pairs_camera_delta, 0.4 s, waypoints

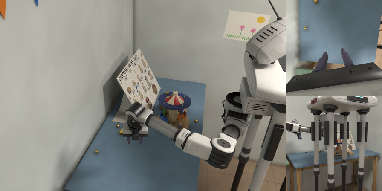R -38 215 1303, -4 66 75, 100 0 5, 43. Base. Camera 1912, 3 -86 -51

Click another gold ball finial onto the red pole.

position x=-38 y=-18 z=+147 rotation rx=+3.7 ry=+2.1 rz=+0.8 | base forward=+0 left=+0 turn_left=+0.0
